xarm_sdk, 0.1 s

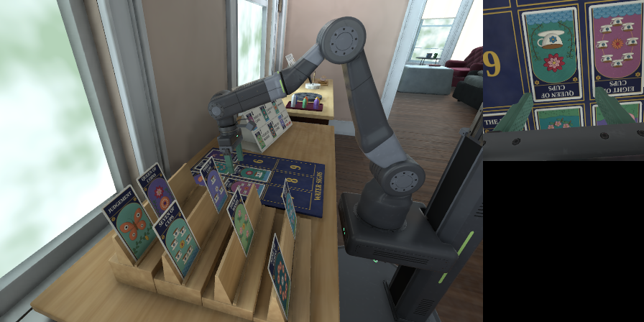R 576 2 46, -18 1 -98, 8 100 -1, 87. Base. Camera 375 724 467, 21 -85 -48, -97 -24 0
arm.set_servo_cartesian([576.4, 2.1, 46.0, -179.7, -10.5, 175.1])
arm.set_gripper_position(669)
base.move(0.0, 0.0, 0.0)

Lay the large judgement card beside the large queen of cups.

arm.set_servo_cartesian([590.4, 37.9, 78.4, -179.8, -6.9, 175.5])
base.move(-0.1, -0.1, 0.0)
